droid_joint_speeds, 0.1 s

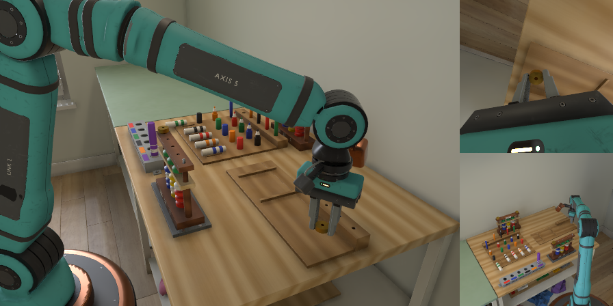R joints 44 14 97 0 69 -67, 580 -494 827, 0 0 -100, -39 92 0, 26. Base. Camera 134 -838 1258, 49 74 -45, 83 -56 -1

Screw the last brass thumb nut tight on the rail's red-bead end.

[-0.06, -0.43, 0.21, -0.04, 0.20, -1.29, 1.00, 0.000, 0.000, 0.00]
